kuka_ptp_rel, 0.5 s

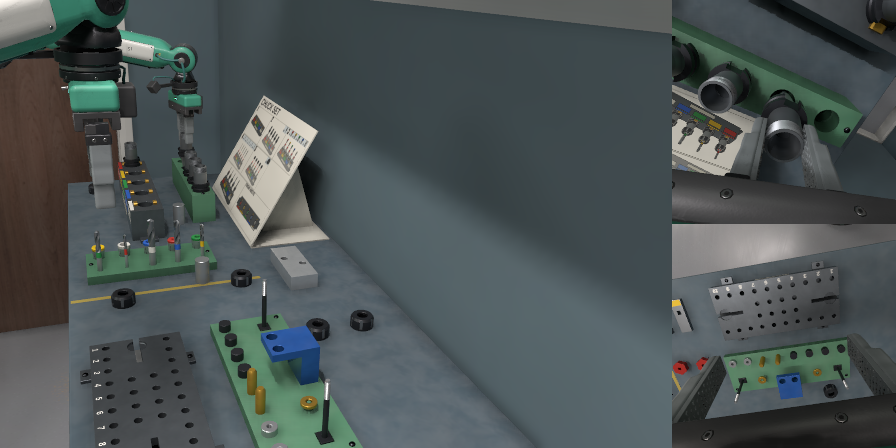R joints 127 77 -109 116 -76 102 -141, 462 -423 334, 0 0 -100, 0 100 0, 110. L joints 97 47 -108 64 -80 80 -152, 717 456 156, -1 0 -100, -23 97 0, 30. Torso joints 703. Base. Camera 435 -1146 568, 39 84 -38, 91 -40 6

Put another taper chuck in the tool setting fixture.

R: PTP_REL {A1 0.13, A2 -0.16, A3 0.11, A4 -0.11, A5 0.17, A6 0.19, A7 0.07}
L: PTP_REL {A1 7.88, A2 8.67, A3 -0.57, A4 16.37, A5 -0.80, A6 4.71, A7 7.56}
L: GRIP(0.0)
SET_torso({t1 -1.9})
SET_base({forward 0.1, left 0.3, turn_left 0.00})
